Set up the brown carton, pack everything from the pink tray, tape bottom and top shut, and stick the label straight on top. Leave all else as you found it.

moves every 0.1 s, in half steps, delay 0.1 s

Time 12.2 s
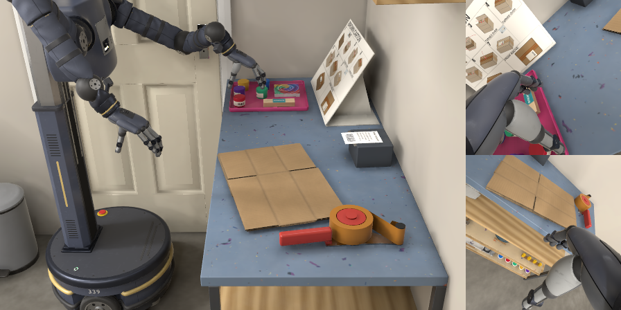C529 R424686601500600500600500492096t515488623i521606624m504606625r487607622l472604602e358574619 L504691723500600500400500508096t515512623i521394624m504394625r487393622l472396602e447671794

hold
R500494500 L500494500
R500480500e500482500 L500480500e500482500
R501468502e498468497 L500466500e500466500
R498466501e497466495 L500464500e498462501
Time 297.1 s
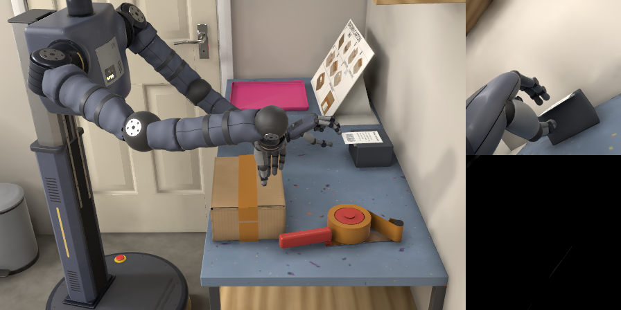C529 R509678544500600500503500600025t515527625i521566626m504566625r487567622l472569609e440643542 L571702638588547500453588500034t515478625i523429625m506429626r490460566l479461560e464684697

L530502500
L525500501
L523498498
L513500499
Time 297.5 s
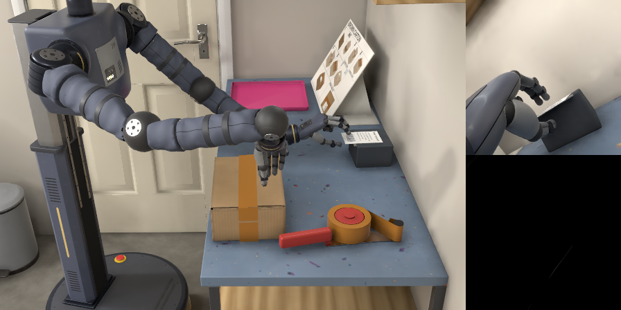C529 R509678544500600500503500600025t515527625i521566626m504566625r487567622l472569609e440643542 L577702638588547500453588500034t515478625i523429625m506429626r490460566l479461560e468681693

hold
hold
hold
Lt500494500i500504500m500505500
Li500505500m500506500
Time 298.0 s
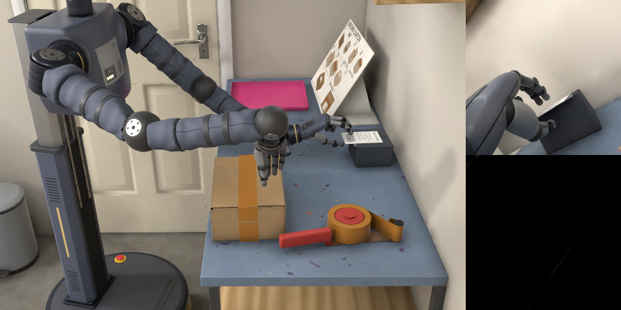C529 R509678544500600500503500600025t515527625i521566626m504566625r487567622l472569609e440643542 L578702638588547500453588500032t515477625i523429625m506430626r490460566l479461560e468680692

Lt500494500m500506500
Lt500495500i500505500m500506500
Lt500495500i500505500m500506500
Lt500495500i500505500m500506500
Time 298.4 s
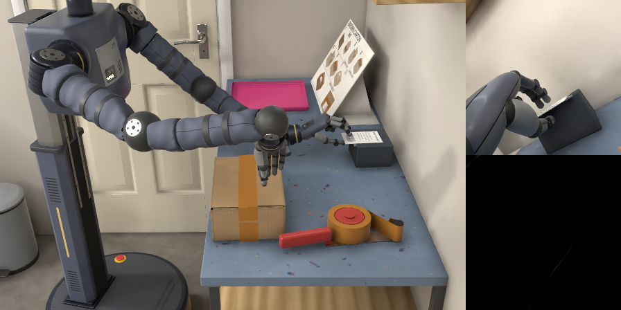C529 R509678544500600500503500600025t515527625i521566626m504566625r487567622l472569609e440643542 L578702638588547500453588500019t515470625i523435625m506437626r490460566l479461560e468680692

Lt500495500i500505500m500506500
Lt500495500i500505500m500506500
Lt500495500i500505500m500506499
Lt500494500i500505500m500506499
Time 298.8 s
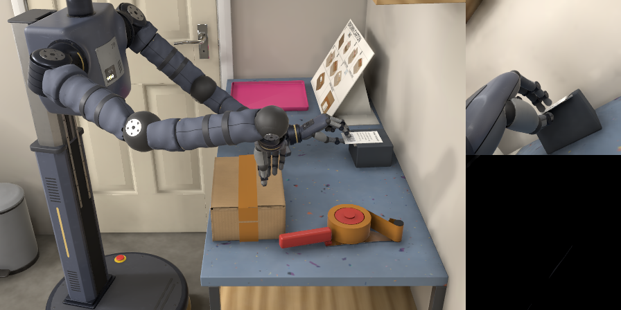C529 R509678544500600500503500600025t515527625i521566626m504566625r487567622l472569609e440643542 L578702638588547500453588500006t515464625i523441626m506444626r490460566l479461560e468680692

Lt500494500i500505500m500501500
Lt500499500i500506500
Lt500495498i500501499m500503498
Lt501490496i499503498m500507497r500500499l500500499
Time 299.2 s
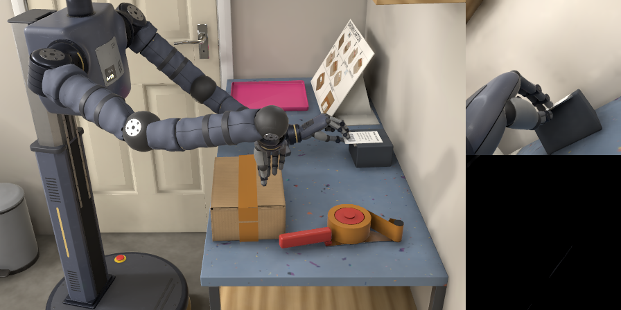C529 R509678544500600500503500600025t515527625i521566626m504566625r487567622l472569609e440643542 L577702638588547500453588500001t515462625i524446626m506445626r490460566l479461560e468680692

Lt502484494i499504497m500508496r500500497l501500497
Lt502484495i498506498m499509496
Lt501486495i499506498m499510495r500500497
L501504499r500500497l501500497
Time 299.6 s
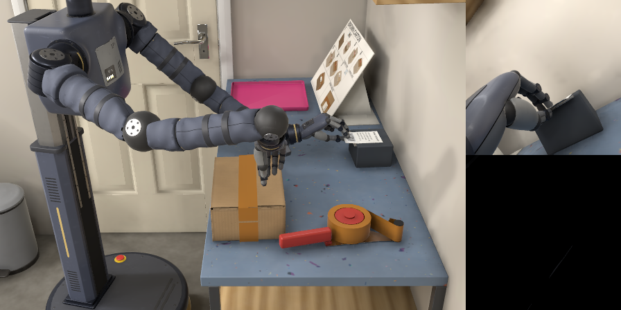C529 R509678544500600500503500600025t515527625i521566626m504566625r487567622l472569609e440643542 L577702638588547500453588500000t515458624i523446625m506446626r490460563l479461557e468680692

Li499507497
Lr500500497
Lr500500497l500500498
L500502500
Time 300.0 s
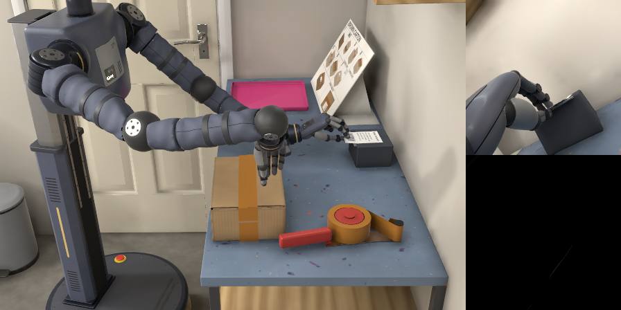C529 R509678544500600500503500600025t515527625i521566626m504566625r487567622l472569609e440643542 L578702638589547500453589500000t515458624i524446625m506446626r490460560l479461554e468680692

L500496500
L499488499r500499498l500499498
L496476498
L492466500
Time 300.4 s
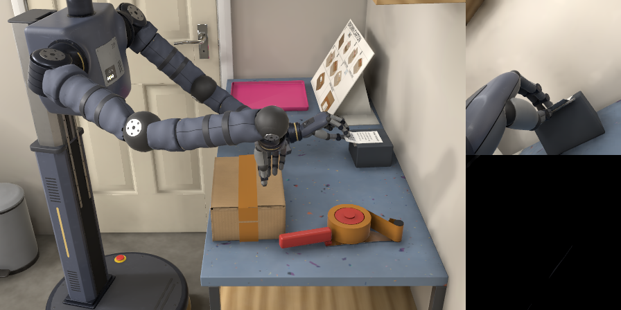C529 R510678544500600500503500600025t515527625i521566626m504566625r487567622l472569609e440643542 L578700638588547500453588500000t515458624i524447625m506447625r491460558l479460552e468680693

L486452499r499499499l500499499
L484444501
L484440501
L484438501r500498499l500499500
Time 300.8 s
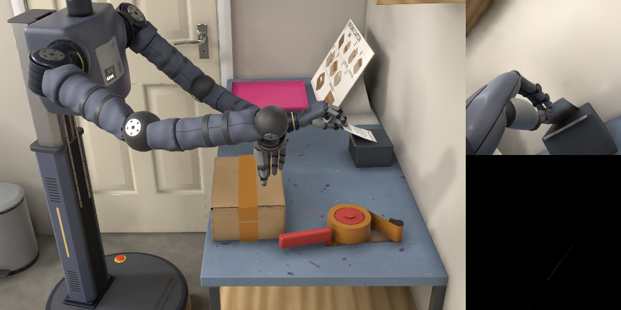C529 R509678544500600500503500600025t515527625i521566626m504566625r487567622l472569609e440643542 L574688637588547500453588500000t515458624i524447625m506448625r490459556l478459551e467682698

L482432501e505496523
L480430499500502503500
L475428496504510519500
L465428492509522536500
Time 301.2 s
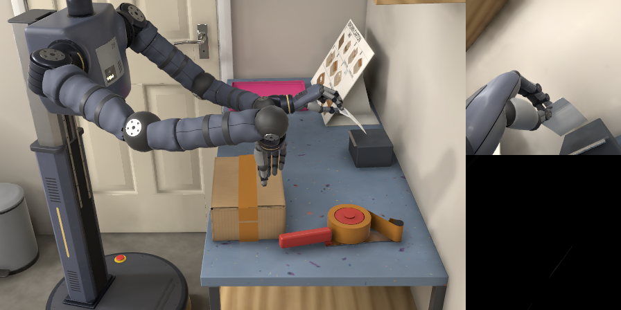C529 R509678544500600500503500600025t515527625i521566626m504566625r487567622l472569609e440643542 L570674637585552498448585502000t515458624i524447625m506448625r490457556l478458551e468681704

L441430481510534543500
L418440470507542543500
L402450460503548541500
L397460454501550540500
